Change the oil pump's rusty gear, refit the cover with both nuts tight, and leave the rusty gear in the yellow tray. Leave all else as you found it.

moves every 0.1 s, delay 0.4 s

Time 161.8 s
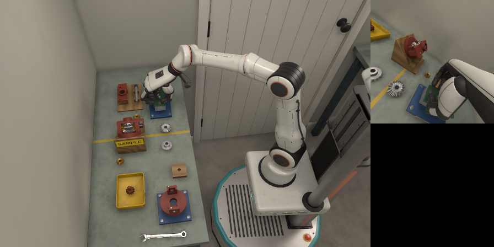C555 R461769466495600499401495487013t523541656i525588657m509562605r486557594l470556585e577681416

hold
Rt499499500
R502500498
R510500493
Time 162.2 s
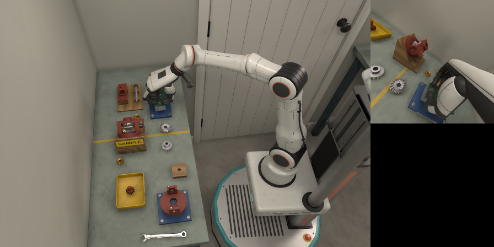C555 R463769468495600499401494487008t526546655i525588657m509562605r486557594l470556585e577681416

R516499489
R510499498
R501499510
R498500520
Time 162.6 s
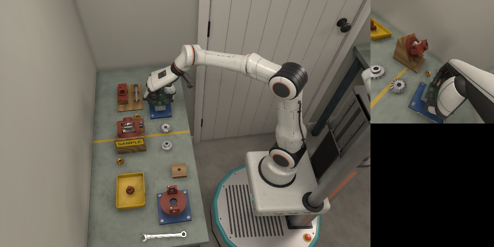C555 R464769467495600499401495487008t525545654i525588657m509562605r486557594l470556585e579680415

R500500522
R496500506
R490500489i500497499
R491499488i500499500
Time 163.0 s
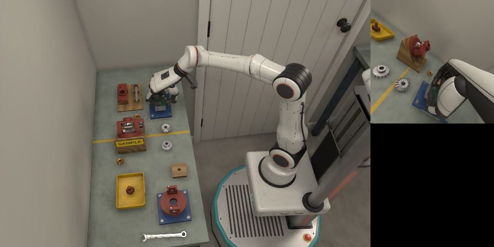C555 R466769469495600499401495487010t525545655i525591657m509562605r486557594l470556585e579680415

R497499495
hold
hold
R494499506
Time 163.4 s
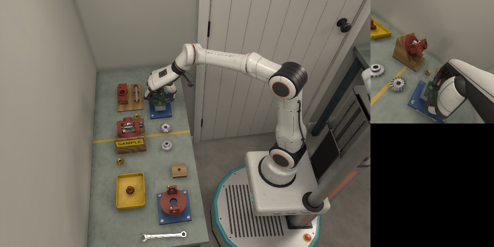C555 R463769468495600499401495487009t525545655i525588657m509562605r486557594l470556585e577681416

R488499511
R493500502
R502500489
R504499481
R501500481
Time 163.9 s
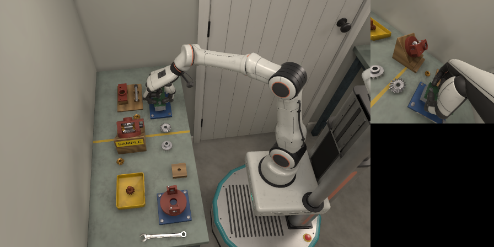C555 R461769470495600499401495487009t525545655i525588657m509562605r486557594l470556585e575682418

R504500495t502503499
R509500508t502505499
R508499510t501502500
R503499504t499500500
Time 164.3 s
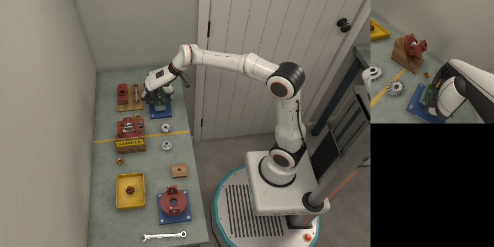C555 R461769466495600499401495487012t523542655i525588657m509562605r486557594l470556585e577681416

Rt499499500
hold
R501499500
hold
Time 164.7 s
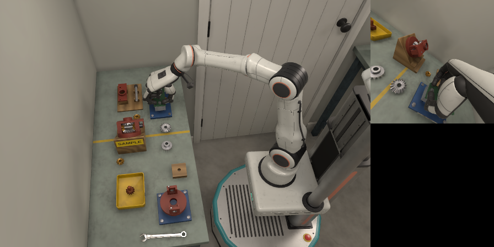C555 R463769468495600499401494487008t525546655i525588657m509562605r486557594l470556585e577681416

R501499500500501500500
hold
hold
Rt500503500i500497500
Rt500505500i501495500
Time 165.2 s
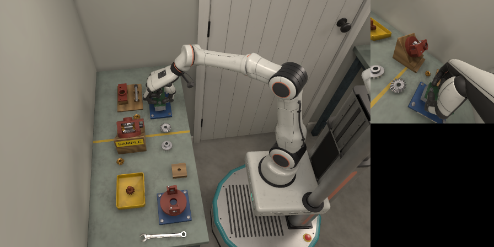C555 R463769468495600499401495488009t524545655i525588657m509562605r486557594l470556585e577681416

Ri501494500
Rt500503500i501494500
Rt500502500i500494500
Rt500503500i500494500
Rt500503500i500500499
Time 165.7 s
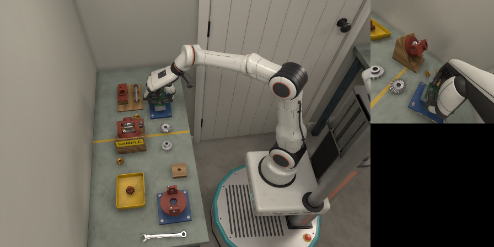C555 R463769468495600499401495488003t524549655i526585657m509562605r486557594l470556585e577680416

Rt500501499i501496498
R501500499500502500500t501502498i501495497m500500498r500500498l501500498
R501500499500508500500i501494498m500500496r500501496l501500497
R502500499500514500500t501503499l500501497
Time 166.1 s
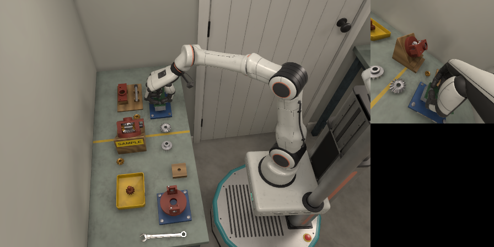C555 R463769468495600499401495488000t524551655i526580658m509562605r486557594l470556585e577680416

R502500500500518500500m500500497r500501497l500501498
R502501500501519500500t501504498m500500497r500500498l500500498
R503501499501518500500t501505498i501494497r500500498
R503501499500518499500t501506498m500500498r500500498l500500498
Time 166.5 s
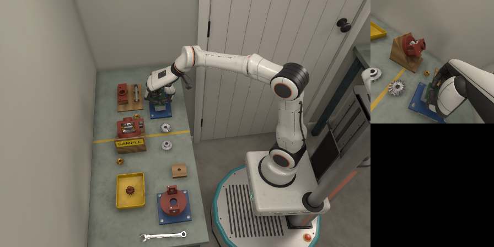C555 R463769468495600499400495500000t524551654i526579657m509562602r486558591l470556582e579680414

R502501499500518499500i501492496m500500498r499501498
R502501499501518500500t501506497r499501498l501501498
R503502499501519500500t501507497i501491496m500500498
R503502499501518499500i502491495r500501498
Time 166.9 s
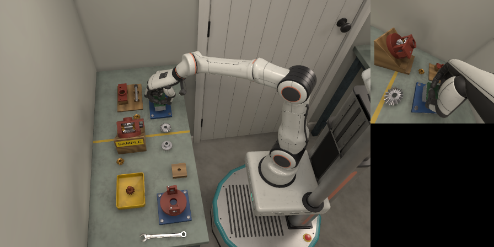C555 R463769468495600501404495527000t525552654i526580657m509562599r486558588l470556580e583678410

R502502499500518499500
R503502499500519499500t502509496i502489494m500501498l500500499
R503502499500518499500
R502502499501518499500t502510496i502488494r500500498l500500498
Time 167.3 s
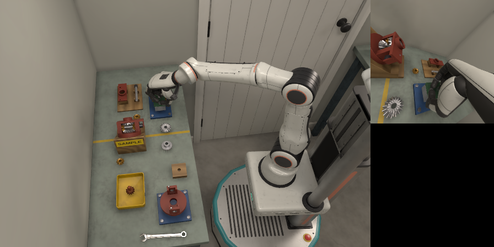C555 R463769468495600502415495552000t524552654i526580657m509562596r486559586l470557578e585678407

R503502499501519499500
R502502499500519500500t502511495i502487493m500500498r500501498l501501498
R502502499500519499500
R502502499500517499500t503512494i502486492m500500498r500501499
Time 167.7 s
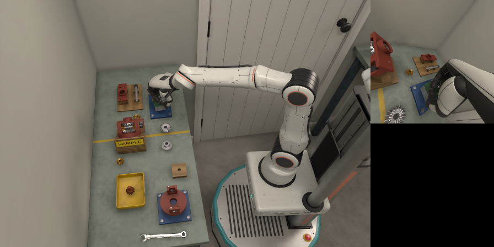C555 R464769468496600503432495573000t524552654i526580657m509563595r486559585l469557577e584678406

R503502500500511499500
Rt505514493i502485491m500500499r499501498l500500499
R504502500500503500500
Rt507515493i503484491m500501498l500501499
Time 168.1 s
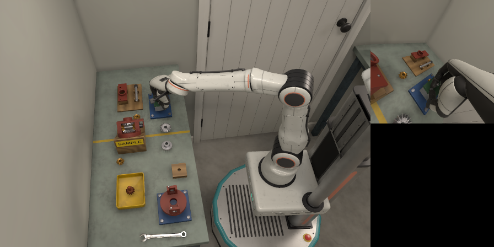C555 R463768468497600505453494588000t521551654i527580658m509563593r486560583l470558575e580679406

R505503501t507516492i503483490r500501499l500501499
Rt505514493i502484491
Rt502507497i501493496
Rt499500500i501500500m500499501r500499500l500499501
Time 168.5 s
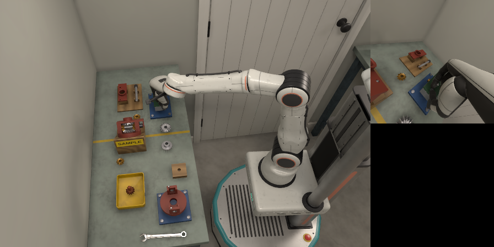C555 R463768468498600506456493589000t522552654i527580658m509563591r485560581l469559574e579679406

Rt499499500i500501500
Rt499498500i500502500
Rt500497500i500503500
Rt500495500i499505500
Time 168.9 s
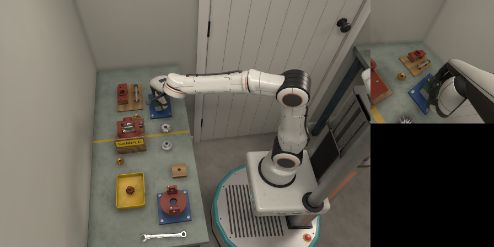C555 R463768468497600506456493590000t523551655i527580658m509564590r486561581l468559573e579679406

Rt501494500i498510500m500499507r500497504l501500502
Rt502497500i498511500m500499510r500496505l502497505
Ri497510501m500499510r500499508l501499504
Ri497508501m500500507r500500506
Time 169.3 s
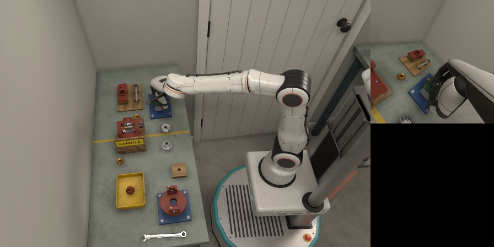C555 R463769467497600506457494590003t522548655i527582657m509563591r486560581l468558574e579679406

Rt501500500i497507502r500501505l500500502
Ri497506502r500500503l500500503
Ri497506503m499500501r500500503
R505494502i497506503l501500502
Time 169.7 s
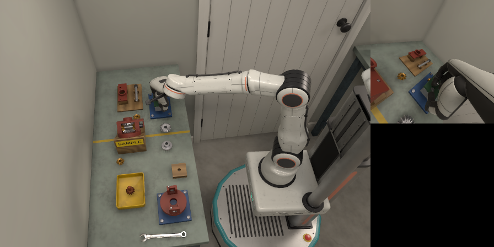C555 R463769467498600506456494590008t524545655i526588655m509561603r486557589l469557579e579679406

R505484498l501500502
R506482483499504500500
R504487464499504500500i498501501l500499502
R503492451499504500500i500496499
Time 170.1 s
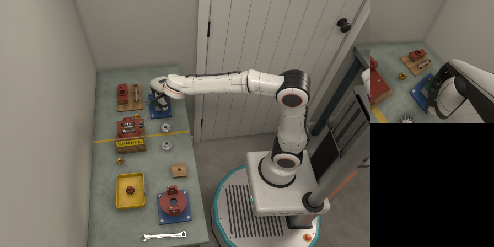C555 R463768467498600506456494590010t524545655i525591656m509561605r486557593l469557582e580679406

R503493448499505500500i501495498l501499501
R503494448499504499500i501495498
R503495449499504499500
R503495448499504499500i500498500
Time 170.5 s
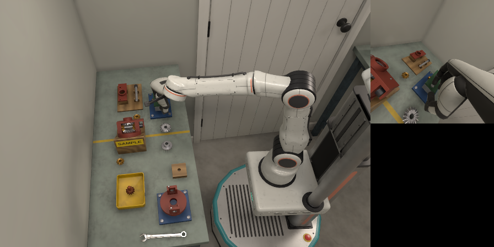C555 R465762454497600505461494592012t524545655i524594658m508561605r486557594l469556584e584678403

R503494448498504499500
R504494448498504499500t500499500
R504495448498504499500
R503497449499504499500
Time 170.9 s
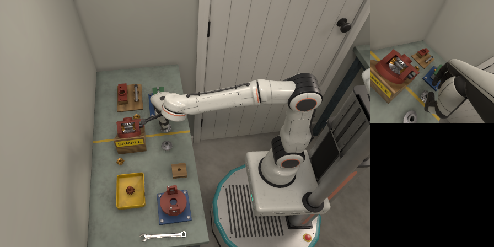C555 R466760432498600506467494594010t524545655i525590657m508561605r486557594l470556584e585678400

R503498448499504499500
R503499448498504499500
R503499449498504499500
R504500448498504499500
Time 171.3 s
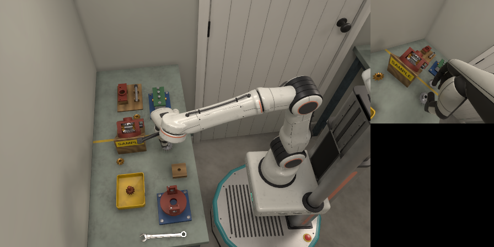C555 R467758409498600505474494596010t524544655i525590657m508561605r486557594l470556584e582678397

R504500449498504499500
R503500449499504499500
R503500448499503499500
R504500448498503499500
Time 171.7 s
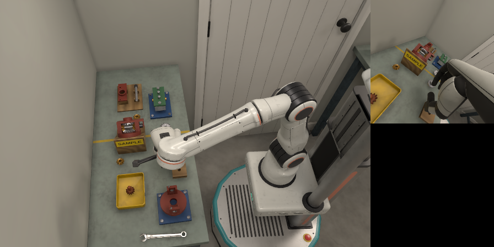C555 R468758386498600505480495598010t524544655i525590657m508561605r486557594l470556584e576680392

R504500449498504499500
R503500449499504500500
R503500449499504500500
R504499448498504499500
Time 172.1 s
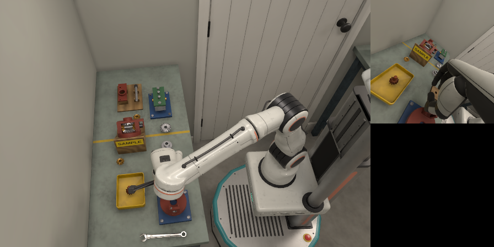C555 R470758364499600504485496599010t524544655i525590657m508561605r486557594l470556584e568684383

R504500449498504499500
R503506452498504500500
R503515454499503500500
R502527467499502500500
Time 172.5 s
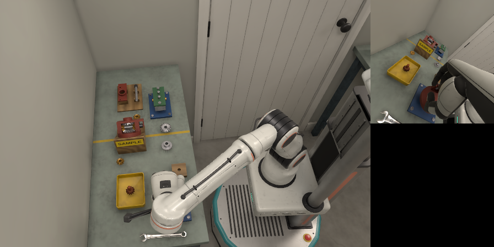C555 R471758341500600504492496600010t524544655i525590657m508561605r486557594l470556584e560691371

R502538484
R501536495
R501527499
R501514501
